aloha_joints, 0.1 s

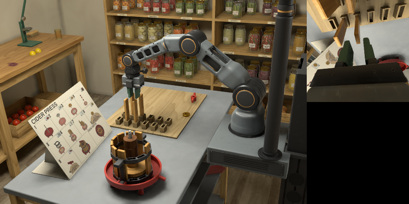R joints 6 47 69 0 64 -97, 629 -58 191, 0 0 -100, -100 -1 0, 26. Torso joints 591. Base. Camera -177 1420 971, 39 -81 -44, -91 -41 -5
[0.103, 0.818, 1.204, 0.005, 1.115, -1.689, 0.28, 0.591, 0.000, 0.000, 0.000]

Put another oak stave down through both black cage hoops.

[0.104, 0.822, 1.209, 0.004, 1.105, -1.689, 0.28, 0.591, 0.000, 0.000, 0.000]
